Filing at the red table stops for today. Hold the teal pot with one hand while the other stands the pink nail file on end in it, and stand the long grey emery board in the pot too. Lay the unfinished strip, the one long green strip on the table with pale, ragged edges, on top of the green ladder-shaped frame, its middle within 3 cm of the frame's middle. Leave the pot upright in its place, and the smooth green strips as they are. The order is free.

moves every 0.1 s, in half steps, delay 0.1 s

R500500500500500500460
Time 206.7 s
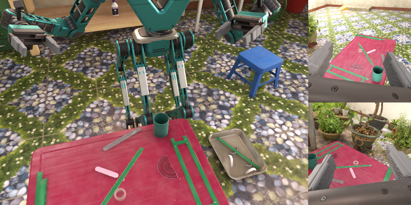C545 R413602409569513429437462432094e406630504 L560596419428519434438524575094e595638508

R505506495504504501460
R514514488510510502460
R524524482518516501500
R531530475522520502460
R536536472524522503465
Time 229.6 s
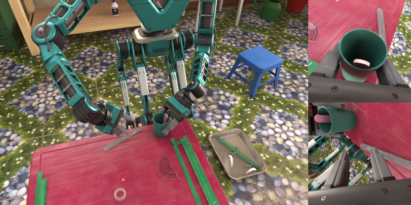C545 R477671391550578538458560432040e411602428 L505685400430550449441500581062e560645499

R479508492480470488500
R479506492482470488500
R481504492482470486500
R481506492482470486500
R479506492480472488500
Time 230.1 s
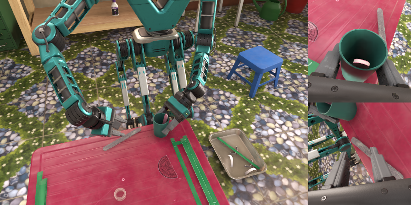C545 R471673389549579538491548413040e411603428 L505685400430550449441500581062e560645499

R479506494480470488500
R479506494482470488500
R481508492482470488500
R481510492482470486500
R479510492482470486500
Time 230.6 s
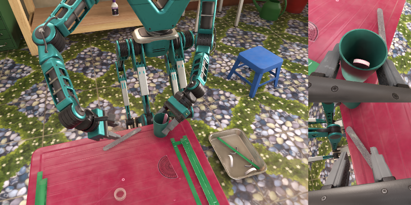C545 R465675387548580537521530407040e411603429 L505685400430550449441500581062e560645499

R479512492480470488500
R481514492480470488500
R483518495482472488500
R485524495482472488500
R486532497484472489500
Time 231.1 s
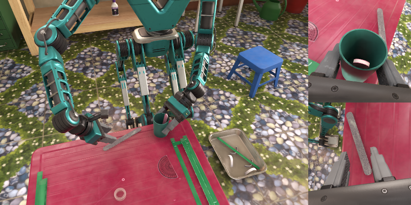C545 R460679385547581536549510414040e412605429 L505685400430550449441500581062e560645499

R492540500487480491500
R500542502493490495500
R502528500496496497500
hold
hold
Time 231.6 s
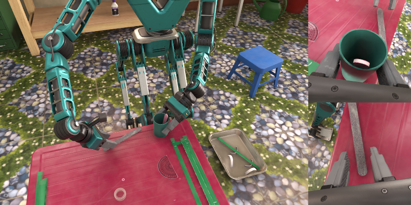C545 R459688385547581536561500420040e417609429 L505685400430550449441500581062e560645499

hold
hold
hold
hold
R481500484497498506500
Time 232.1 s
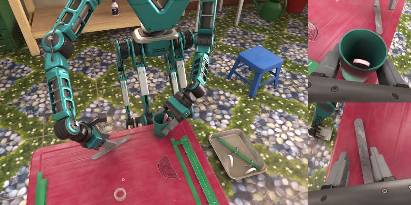C545 R459688385547581536560500420040e417609429 L505685400430550449441500581062e560645499

R463500471492498511500
R460502466491500513500
R463502471492500511500
R479500484
R491500494498498502500
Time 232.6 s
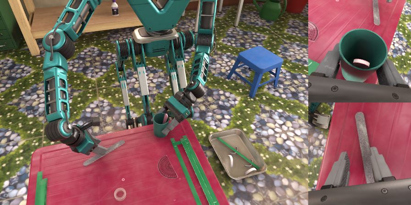C545 R450688378540586531561500421040e419607426 L505685400430550449441500581062e560645499

hold
hold
R494500489495500507500
R484502477489500514500
R477502469486502518500
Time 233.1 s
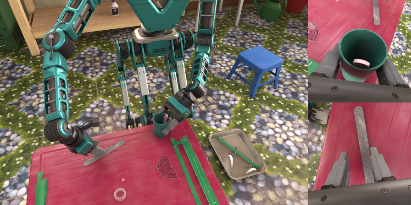C545 R449688376536589528562500421040e420607426 L505685400430550449441500581062e560645499

R476504467486500518500
R479502470487500516500
R484502477490500512500
R488500488495500507500
hold
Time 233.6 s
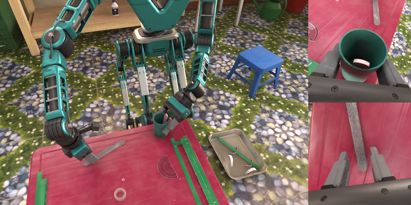C545 R443689369523596518561500421040e420604424 L505685400430550449441500581062e560645499

hold
R498512498
R495524495
R497526495500498502500
R498520498
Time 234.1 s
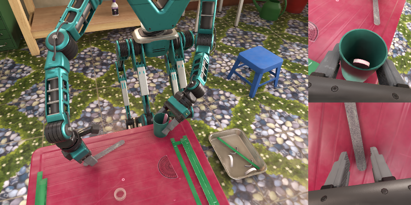C545 R442692368523596518562500421040e423606423 L505685400430550449441500581062e560645499

R500510500500500500500
hold
R500502500
R500502500500500500469
hold
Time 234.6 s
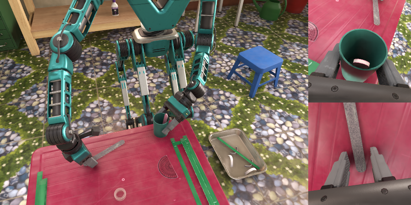C545 R442694368522596518562500422040e426607423 L505685400430550449441500581062e560645499

hold
hold
hold
hold
hold
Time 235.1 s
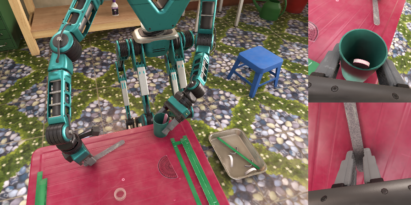C545 R442694368522596518562500421018e426607423 L505685400430550449441500581062e560645499

hold
R507478497496496499500
R513454494490492500500
R522442492482486499500
R532444490474480497500e441462513
R538448493472478497500
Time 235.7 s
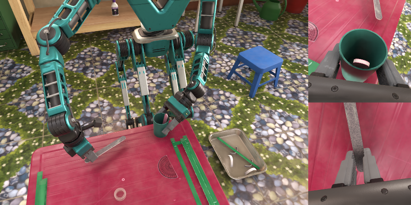C545 R446685366522597509568492427018e416602425 L505685400430550449441500581062e560645499

R540450493472478497500
R540454495470478496500
R539456497470478496500
R541460500470478496500
R542460502470478496500
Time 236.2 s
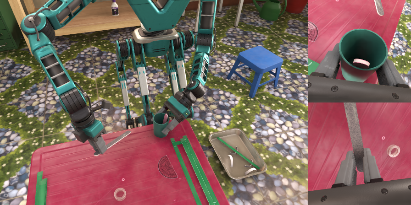C545 R457671365525596486581472449018e405595429 L505685400430550449441500581062e560645499

R540460504472478497500
R538460505472478499500
R539460509470478498500
R540460514470478496500
R538462515472476497500
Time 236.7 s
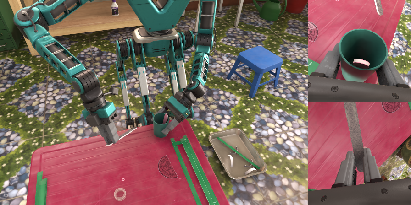C545 R468660367532588466588459477018e399591433 L505685400430550449441500581062e560645499

R538462515472476499500
R537462517470478498500
R539462522470478496500
R536464523470478496500
R536464525470478496500
